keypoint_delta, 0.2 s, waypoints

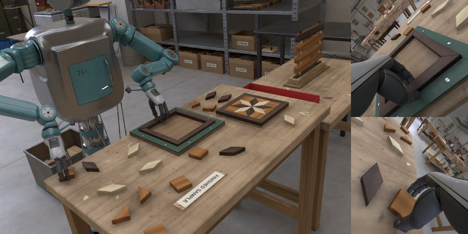R -492 665 1009, 0 100 0, 34 0 -94, 69, tips 15 5 124, 21 89 125, 4 88 125. L -150 652 1358, 0 100 0, -73 0 69, 21, tips 15 -29 124, 21 -65 126, 5 -65 125. Base. Camera 687, -5 43 90, 99 12 0

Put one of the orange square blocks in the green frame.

R500500500506500483494500518t501512500i500489500m500489500 L500500500509500491489500510t500501500i500501500m500501500 B500500500
